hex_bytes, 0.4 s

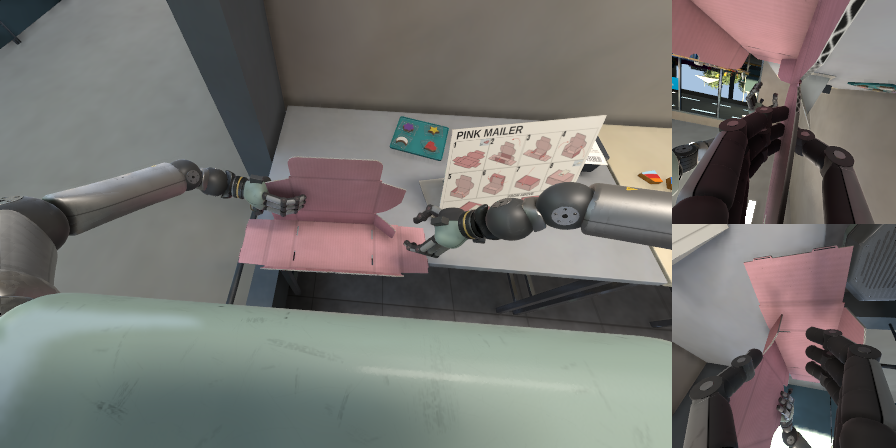R 212 602 295, -44 85 30, -18 24 -95, 50, tips 0 -34 145, 23 33 147, 0 33 147, -23 33 146. L -100 593 392, 98 18 -12, 10 14 99, 0, tips 0 9 144, 23 -3 144, 0 -5 146, -23 -8 147. Base. Head 4 62. Camera 726, 0 88 47, 100 0 0

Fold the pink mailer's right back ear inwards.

856799B9C63370582E9A180080080080080080080080080080080080080480B800800800800FFF800800800800800800800800800800800800800800800800800
